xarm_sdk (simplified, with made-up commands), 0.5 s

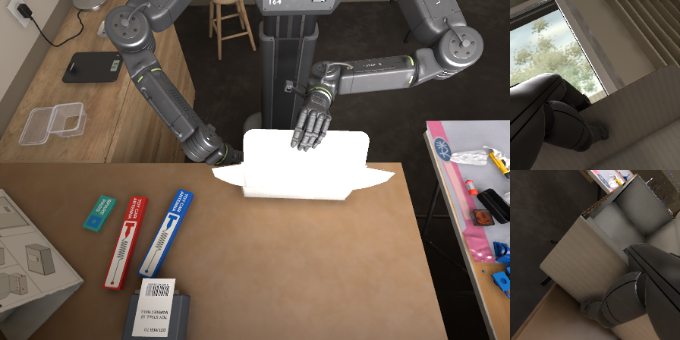R 496 -146 847, 0 0 -100, -3 100 0, 6, tips 12 31 103, 18 48 104, 4 49 104, -10 50 102, -23 47 92. L 549 -24 1082, 81 -37 -46, -48 3 -88, 0, tips 13 -34 104, 17 -44 105, 1 -43 105, -11 -42 102, -24 -44 92. Base. Camera 857 -87 1560, -45 -4 -89, -2 100 -3
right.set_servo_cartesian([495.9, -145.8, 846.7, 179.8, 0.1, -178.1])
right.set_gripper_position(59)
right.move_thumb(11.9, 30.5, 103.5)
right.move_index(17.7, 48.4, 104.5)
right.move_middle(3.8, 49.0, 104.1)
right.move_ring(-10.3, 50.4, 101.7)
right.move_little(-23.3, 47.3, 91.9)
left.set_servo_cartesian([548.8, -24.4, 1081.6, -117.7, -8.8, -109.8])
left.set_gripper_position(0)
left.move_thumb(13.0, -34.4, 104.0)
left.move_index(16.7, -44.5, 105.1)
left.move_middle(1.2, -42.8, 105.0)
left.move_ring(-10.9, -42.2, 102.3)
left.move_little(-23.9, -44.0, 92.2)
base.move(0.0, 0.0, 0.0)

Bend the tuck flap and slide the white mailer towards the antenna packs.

right.set_servo_cartesian([495.0, -146.6, 838.3, 179.8, -0.5, -178.0])
right.set_gripper_position(1)
right.move_thumb(13.3, 40.3, 100.5)
right.move_index(17.4, 43.6, 102.8)
right.move_middle(3.8, 48.4, 104.0)
right.move_ring(-10.3, 50.3, 101.7)
right.move_little(-23.1, 47.6, 91.1)
left.set_servo_cartesian([535.0, -24.6, 1047.5, -100.2, -3.8, -110.8])
left.move_thumb(16.3, -68.2, 83.1)
left.move_index(16.4, -26.1, 95.8)
left.move_middle(4.0, -32.8, 99.4)
left.move_ring(-9.1, -36.4, 99.8)
left.move_little(-23.1, -40.4, 90.4)
